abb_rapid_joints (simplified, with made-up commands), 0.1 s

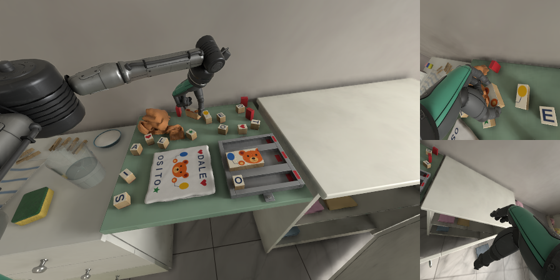R joints 75 129 -22 119 124 -77 10, 353 -408 312, 0 0 -100, 100 0 0, 96, tips 15 -12 123, 21 106 124, 4 106 125, -13 107 122, -28 104 102. L joints 114 31 -97 78 63 -104 113, 653 221 72, 1 0 -100, -35 -94 0, 33, tips 15 -13 124, 15 -79 125, 6 -44 69, -10 -40 62, -21 -40 56. Torso joints 130. Base. Head 15 28. Camera 212 23 377, 68 22 -69, 24 -97 -7
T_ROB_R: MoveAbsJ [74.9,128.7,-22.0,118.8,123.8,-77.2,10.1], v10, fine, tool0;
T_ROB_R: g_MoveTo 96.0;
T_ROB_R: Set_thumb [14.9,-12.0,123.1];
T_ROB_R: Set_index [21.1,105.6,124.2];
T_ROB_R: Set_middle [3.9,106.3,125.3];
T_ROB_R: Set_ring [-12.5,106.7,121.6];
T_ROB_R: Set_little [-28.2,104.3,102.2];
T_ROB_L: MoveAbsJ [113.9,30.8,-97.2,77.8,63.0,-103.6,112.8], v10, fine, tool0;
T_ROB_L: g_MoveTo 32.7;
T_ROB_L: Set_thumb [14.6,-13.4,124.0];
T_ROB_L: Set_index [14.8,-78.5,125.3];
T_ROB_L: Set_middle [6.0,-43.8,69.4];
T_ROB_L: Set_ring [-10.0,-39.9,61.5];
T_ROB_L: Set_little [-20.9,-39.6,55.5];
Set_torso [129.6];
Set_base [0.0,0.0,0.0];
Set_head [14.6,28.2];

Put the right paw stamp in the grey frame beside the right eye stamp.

T_ROB_R: MoveAbsJ [74.9,128.7,-21.9,118.8,123.8,-77.2,10.2], v10, fine, tool0;
T_ROB_L: MoveAbsJ [116.2,30.0,-97.3,88.4,64.6,-103.6,113.1], v500, fine, tool0;
T_ROB_L: g_MoveTo 18.0;
T_ROB_L: Set_thumb [16.2,-29.4,122.0];
T_ROB_L: Set_index [16.1,-63.8,123.4];
T_ROB_L: Set_middle [6.0,-43.8,66.4];
T_ROB_L: Set_ring [-10.0,-40.0,59.7];
T_ROB_L: Set_little [-20.9,-39.6,53.6];
Set_base [0.0,-0.1,0.0];
